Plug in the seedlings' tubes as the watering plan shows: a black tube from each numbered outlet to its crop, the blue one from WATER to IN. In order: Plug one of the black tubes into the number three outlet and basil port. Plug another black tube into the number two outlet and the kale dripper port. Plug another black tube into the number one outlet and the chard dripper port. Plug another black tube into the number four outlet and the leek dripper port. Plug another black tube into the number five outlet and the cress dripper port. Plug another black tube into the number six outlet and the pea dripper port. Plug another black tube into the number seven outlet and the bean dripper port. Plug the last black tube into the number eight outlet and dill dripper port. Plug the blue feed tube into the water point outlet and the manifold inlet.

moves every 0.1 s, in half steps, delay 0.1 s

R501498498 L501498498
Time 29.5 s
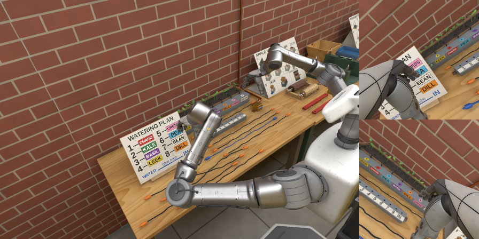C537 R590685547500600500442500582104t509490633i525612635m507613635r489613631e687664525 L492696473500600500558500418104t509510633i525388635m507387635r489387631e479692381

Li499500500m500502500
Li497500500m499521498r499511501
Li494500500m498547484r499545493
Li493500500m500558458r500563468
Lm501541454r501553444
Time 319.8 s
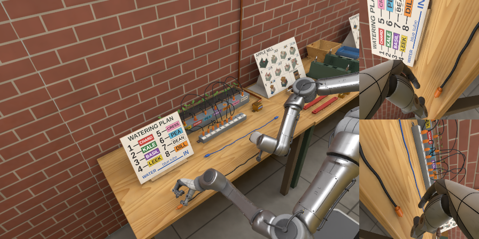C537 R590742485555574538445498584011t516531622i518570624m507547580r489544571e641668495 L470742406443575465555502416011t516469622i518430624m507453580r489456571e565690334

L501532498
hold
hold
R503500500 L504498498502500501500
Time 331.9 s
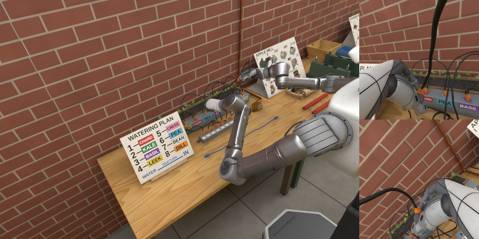C537 R572670558405528487494524597002t518538622i520563624m507549568r489547560e702686537 L527701529498584554589526463002t518462622i519437624m507451567r489453560e528705416

Lt501481492i503516492e416404488
L501498498t502479490i504518490e425398496
Lt502477490i504520489e434396500
Lt502477490e445394503
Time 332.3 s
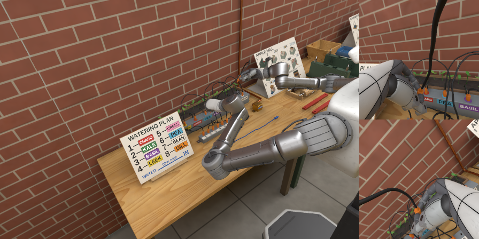C537 R572670558405528487494524597002t518538622i520563624m507549568r489547560e702686537 L527701529498584555589526463002t518462622i519437624m507451567r489453560e513684414

Lt502477490e454392508
Lt502477489e463392512
Lt502477489e473392519
Lt502477489e480394520
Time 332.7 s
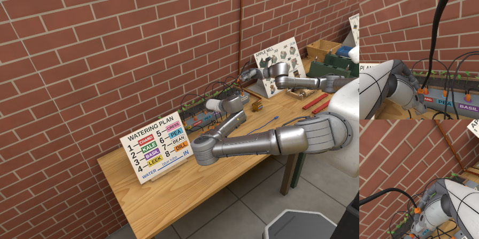C537 R572670558405528487494524597002t518538622i520563624m507549568r489547560e702686537 L527701529498584555589526463002t518462622i519437624m507451567r489453560e504661416

Lt502477489e489400524
L501496496t502477489e495432516
Lt502477489
Lt501481491i503517491
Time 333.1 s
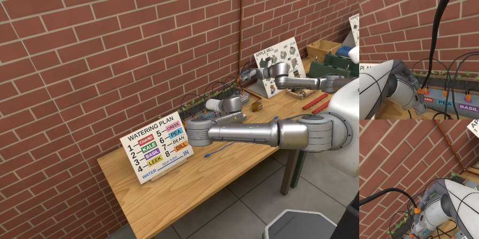C537 R572670558405528487494524597002t518538622i520563624m507549568r489547560e702686537 L526701529498584555589526463002t518462622i519437624m507451567r489453560e503647419

Lt501486494i503512494r500500499
Lt500490495i501509496
L503498500t500490495
R501496498t503511496i500492497 L507494500t500489495i501509496
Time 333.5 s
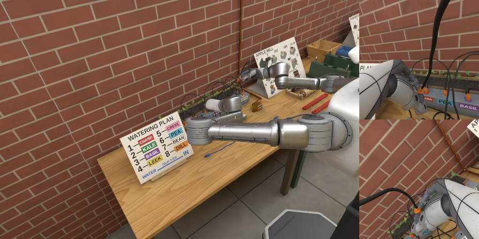C537 R572670558405528487494524597002t518538622i520563624m507549568r489547560e702686537 L526701529499584554589525463002t518462622i519437624m507451567r489453560e503647419

R502494501 L514488501t500489496
R502496501t504511496 L520480503500502500500t500489496
R502500501 L529474505t500489496r500500501
R502506501 L535468507498502499500t500489496
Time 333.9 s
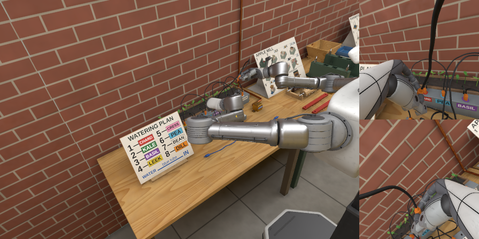C537 R572670558405528487494524597002t518538622i519563624m507549568r489547560e702685537 L529699530499584554589525462002t518462622i519437624m507451567r489453559e503647421

R500510503 L544462508t500489496e510478530
R502516504 L551454509497504500500t500489496
R502522504 L559446512497504500500t500489496
R502526504 L562444515498504499500t500489496
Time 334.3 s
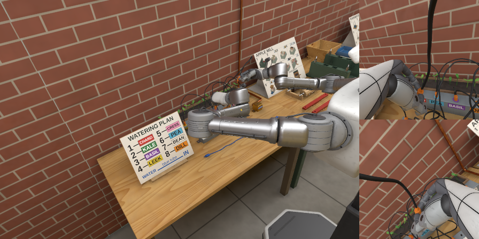C537 R572673559405528487494524597002t518538622i519563624m507549568r489547560e703687536 L539690532501585553588524460002t518462622i519437624m507451567r489453560e506641428

R500530503e499510494 L561444519498504499500t501488495e522468547
R500534503e502516491 L558446527498504499500t500489496e525466549
R502538504 L550450536498504499500t500489496e531472551
R502546501e501526483 L540456543498504499500t500489496e531476549
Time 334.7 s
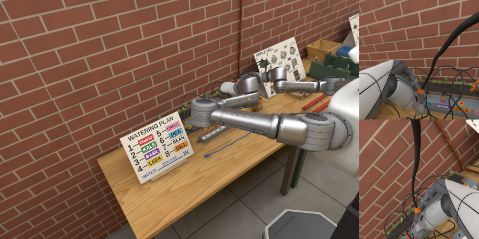C537 R571679560405528487494524597002t518538622i519563624m507549568r489547560e703690534 L550680536503585553587523457002t518462622i519437624m507451567r489453560e510636436

R500550503e501524478 L532462550t500488495e531480549
R500554500t503511495i501491496e501528476 L525466559500502500500t500489495
R501562498t503510496e499536474 L517478566498502499500t500486495i502511495
R500560500t503510496e499534474 L509478577500502500500t501484493i503514493
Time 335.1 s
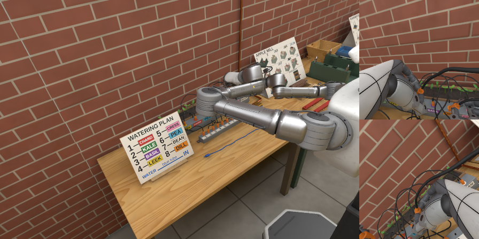C537 R571692561405528487494524597002t518538621i518564624m507549568r489547560e704698529 L558671550505586551587522455002t518462622i519437624m507451567r489453560e518630449

R500560500t503510497i502491496e498532473 L502484582t501482492i503516492
R501562498t503510497e498534473 L497490583t501480491i503518490
R502560497e496532472 L493494578t502477490i504520489
R501558496501500498500e495530474 L490502566t502477490
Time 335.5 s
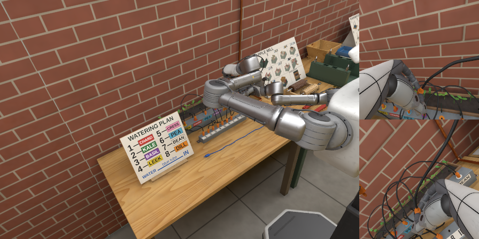C537 R571706562405528487494524597002t518538622i519564624m507549568r489547560e705705523 L559669568505586550586521454001t518461621i522437624m507451567r489453560e527630459

R500556497 L487510550503502500500t502478490
R498552496502500497500 L482524534t502477489
R498548496502500494500 L479534521t502477489
R498544496503500492500 L479544511t502477489
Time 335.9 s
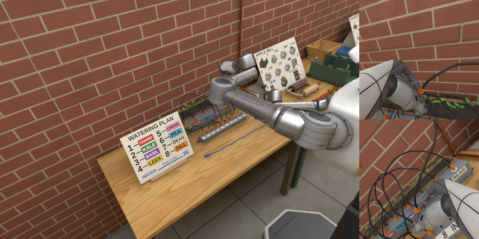C537 R571718562405530487494523597001t518538622i519564625m507549568r489547560e704710518 L556673578506586550586521454002t518462622i519437624m507451567r489453560e531634463

R500542497504500491500 L479552501501500498500t502478490e498534499
R498538499506500489500 L482564494504500495500t502480491i504518491e494542495
R497532498506500489500 L487570490505500494500t501485494i503513494r500500499e491552488
R495528496507500488500 L492578491506500492500t500489495i502509496e496562492
